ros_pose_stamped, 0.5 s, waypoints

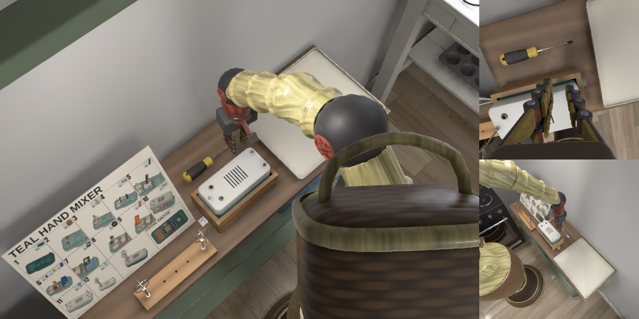R 552 146 179, 1 0 -100, 16 -99 0, 21. Base. Camera -38 339 1439, 39 -13 -91, -33 -94 -1
pose: {position: {x: 0.5525, y: 0.1460, z: 0.1791}, orientation: {x: -0.997, y: -0.082, z: -0.005, w: 0.000}}
gripper: {position: 0.0207}
base: {forward: 0.0000, left: 0.0000, turn_left: 0.000}

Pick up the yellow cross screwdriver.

pose: {position: {x: 0.5843, y: 0.1668, z: 0.1673}, orientation: {x: -0.951, y: 0.310, z: -0.005, w: 0.005}}
base: {forward: -0.0001, left: -0.0001, turn_left: 0.000}
